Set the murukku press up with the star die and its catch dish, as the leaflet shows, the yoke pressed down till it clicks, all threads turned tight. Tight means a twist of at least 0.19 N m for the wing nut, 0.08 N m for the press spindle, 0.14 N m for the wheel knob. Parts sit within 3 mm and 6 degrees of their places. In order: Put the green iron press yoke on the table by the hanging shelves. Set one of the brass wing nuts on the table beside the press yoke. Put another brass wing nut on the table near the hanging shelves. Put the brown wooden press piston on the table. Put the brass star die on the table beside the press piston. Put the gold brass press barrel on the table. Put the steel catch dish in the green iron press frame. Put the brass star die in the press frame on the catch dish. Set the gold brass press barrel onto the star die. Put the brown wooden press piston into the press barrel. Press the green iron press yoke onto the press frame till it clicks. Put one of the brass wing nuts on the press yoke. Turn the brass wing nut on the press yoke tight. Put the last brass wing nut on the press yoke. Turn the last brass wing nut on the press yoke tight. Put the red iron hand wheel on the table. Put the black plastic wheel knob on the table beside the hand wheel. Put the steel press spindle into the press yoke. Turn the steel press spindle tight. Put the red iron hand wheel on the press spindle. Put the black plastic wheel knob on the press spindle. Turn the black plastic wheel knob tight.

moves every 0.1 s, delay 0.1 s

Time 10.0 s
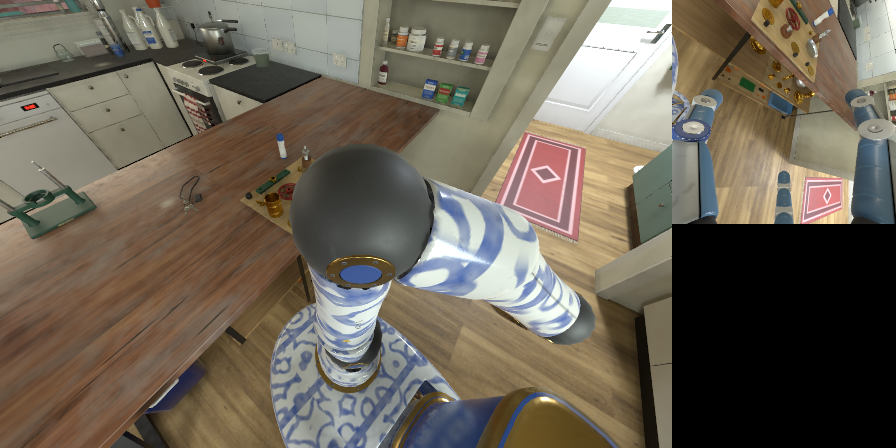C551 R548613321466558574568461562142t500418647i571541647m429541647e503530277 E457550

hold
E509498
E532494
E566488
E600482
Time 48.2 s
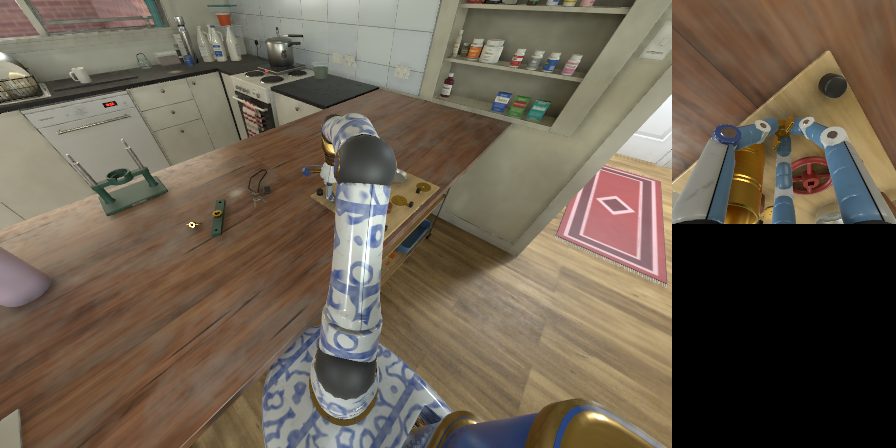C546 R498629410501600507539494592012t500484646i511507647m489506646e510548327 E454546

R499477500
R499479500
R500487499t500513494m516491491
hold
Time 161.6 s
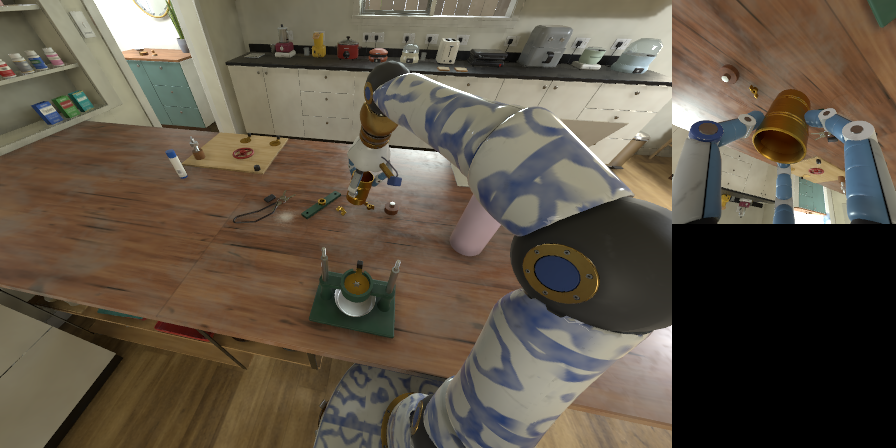C546 R516586369495594533400493503051t500466646i530517646m472516646e546534275 E511546

R491487435492528492500
R491491433493526485500
R492498433495518486500
R494506435497511492500
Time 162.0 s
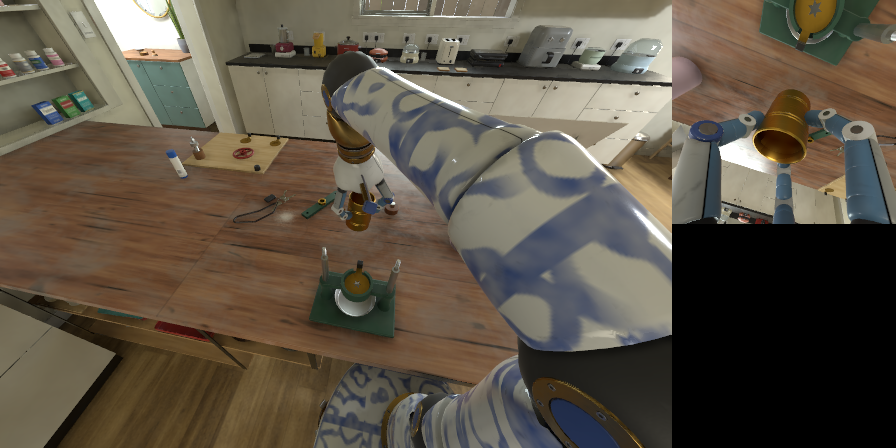C546 R513582341518596523409508540051t500466646i530517646m472516646e536531255 E511546

R494517440498505497500
R494525448e480513447
R496529465
R498527481
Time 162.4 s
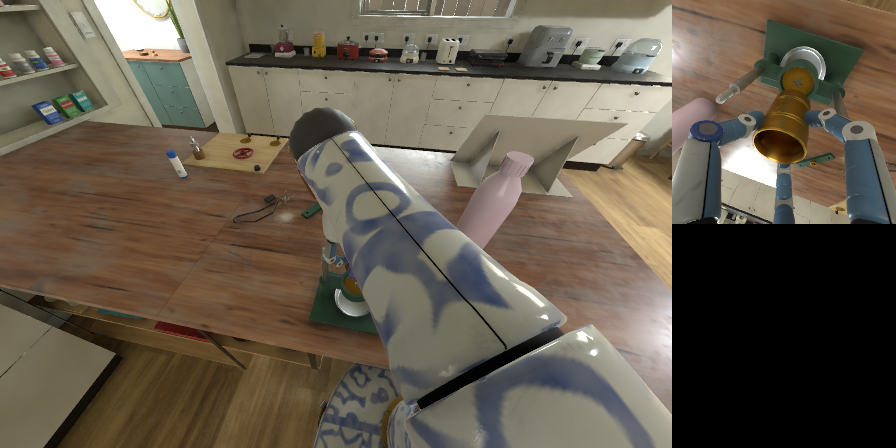C546 R511590318524595520412512546051t500466646i530517646m472516646e526535232 E511546

R499516493
hold
R500499499
R500499500
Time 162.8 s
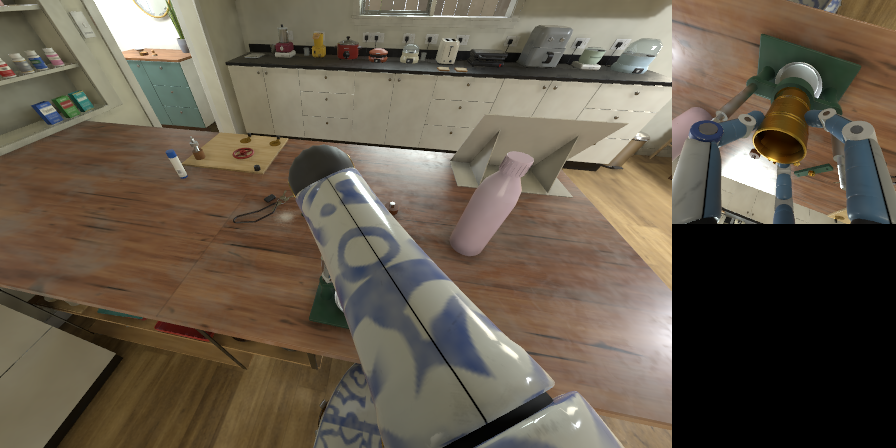C546 R511596315523595519412512546051t500467646i530517646m472516646e525537226 E511546

hold
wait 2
R502503501
R503506502499500500500
R502507502
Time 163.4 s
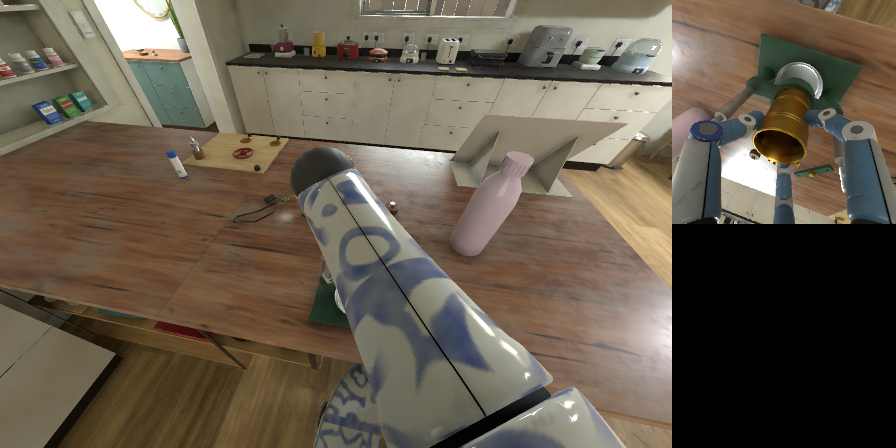C546 R511598315523595519412513546051t500467646i530518646m472516646e525537227 E511546

R500506501
R500506500
R500505500
hold
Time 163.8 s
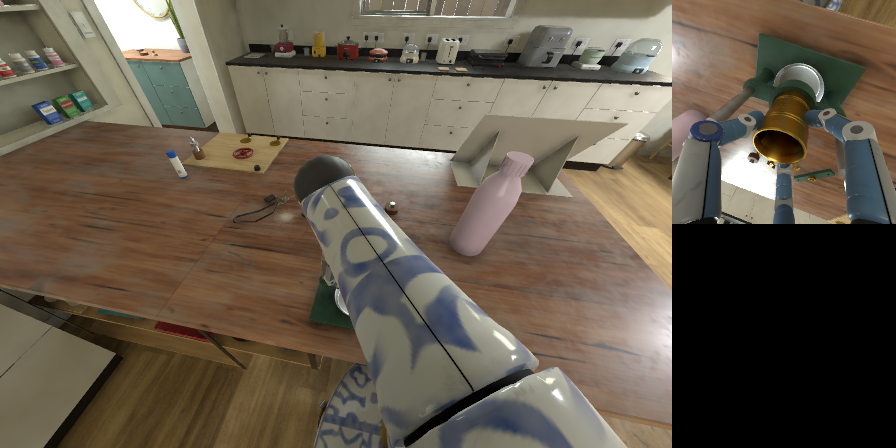C546 R511601316523595518412513546051t500466646i530517646m472516646e525536228 E511546

Rt500516494i480487492m519489493
R500500500
hold
R500501500t500513496i485490494m514491495
Rt500504499i495497499m505497499
Rt500499500i501500500m499500500
Rt500499500i501501500m499501500
Rt500499500i501501500m499501500
Rt500498500i502501500m499501500
Rt500494500i505503500m495503500
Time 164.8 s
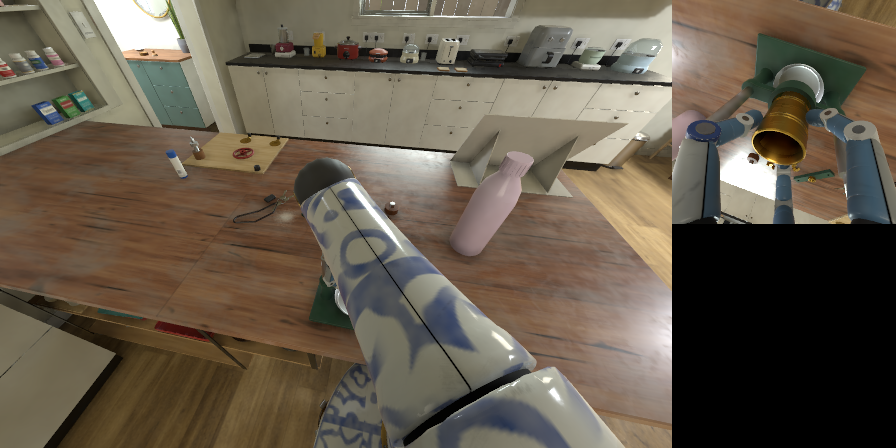C546 R511601316523595518412513546057t500464646i532519647m469517646e525536228 E511546

Rt500494500i505503500m494504500
Rt500496500i503502500
hold
R500498500
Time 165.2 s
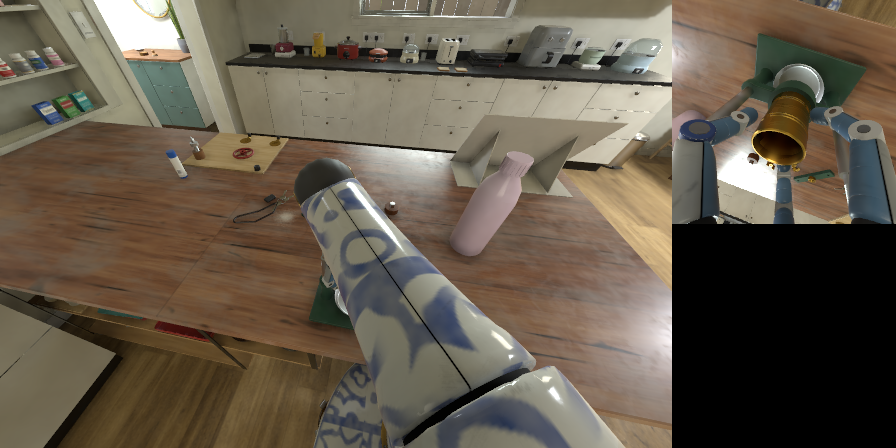C546 R511601316523595518412513546067t500458646i536521647m464521646e525536228 E511546

R500491500
R501483500
R501478500
R500476500
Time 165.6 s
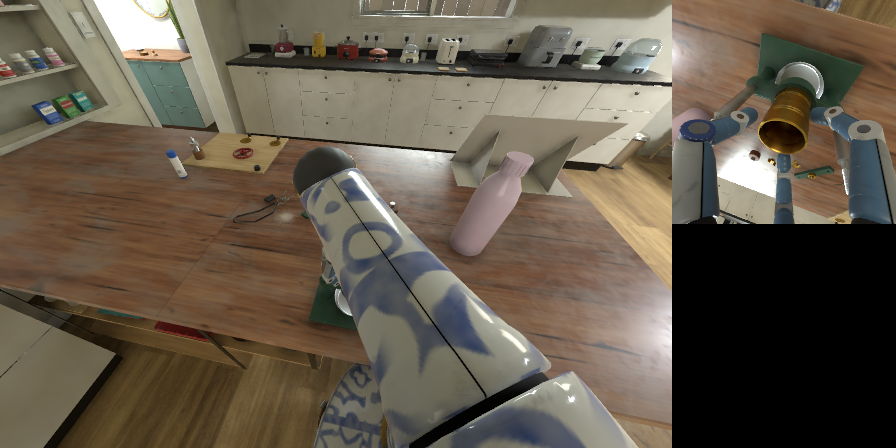C546 R511596316523595518412513546068t500458646i536521647m464521646e525536228 E511546

R500477500
R500479500
R500487500
hold
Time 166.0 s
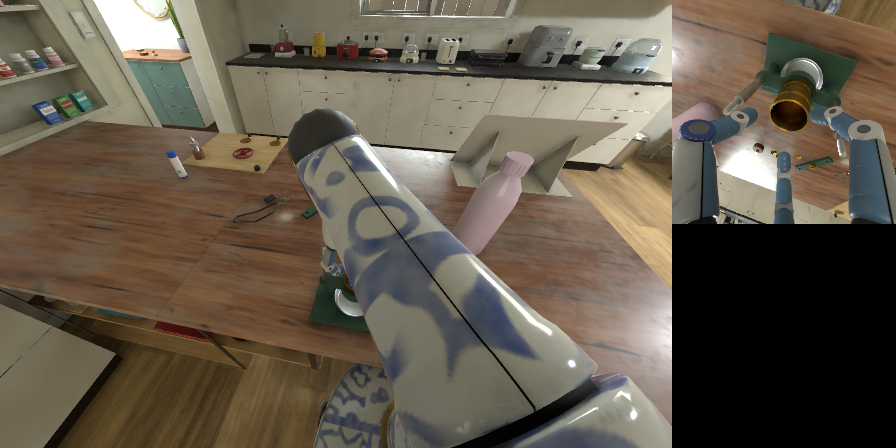C546 R511587316523595519412512546068t500458646i536521647m464521646e526536228 E511546

hold
R500500500
hold
R500499500
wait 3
R502489505500501502500t500505500i495497500m505497500
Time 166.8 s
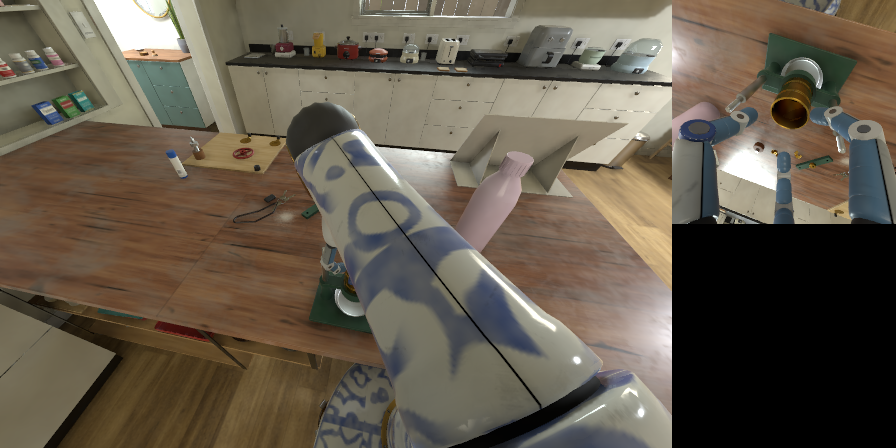C546 R511587316523595518412513546068t500458646i536521647m464521646e526536229 E511546

R504479512500502504500t500511500i491494500m509495500
R508477525501503507500t500511500i490494500m510494500
R511482538501503511500t500511500i490494500m510494500
R517490549503504515500t500502500i497498500m503499500
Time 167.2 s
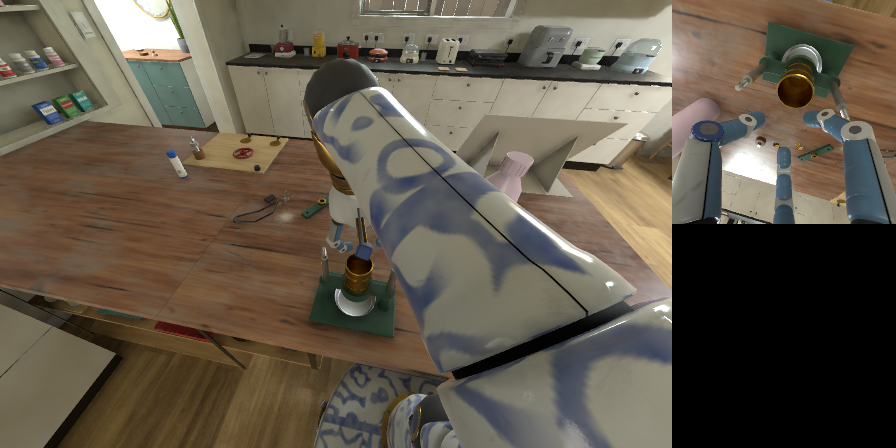C546 R513579323517597518413506549048t500469646i527516647m472516646e528534234 E511546

R522497557506505517500t500507498i491495497m509495497
R524504559508507514500t500503500i497498500m503498500
R524508559508508511500t500504499i495497498m505497498
R525512559507509507500t500508497i489494495m510494496
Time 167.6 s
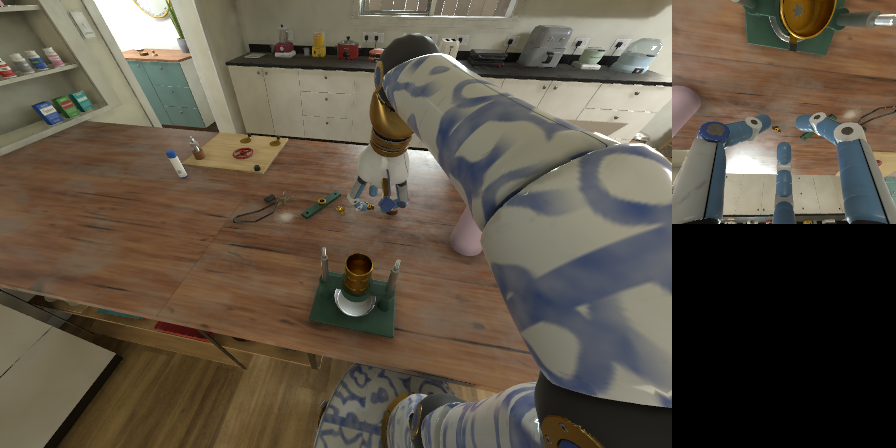C546 R521579346498597525418485555033t500475646i521512646m479512645e535532249 E511546

R526515558506510503500t500500501i499500500m500500501
R526519556505510501500t500504499i495497499m505497499
R526522554503510501500t500496502i507504503m494503503
R527526552500510500500i506503502
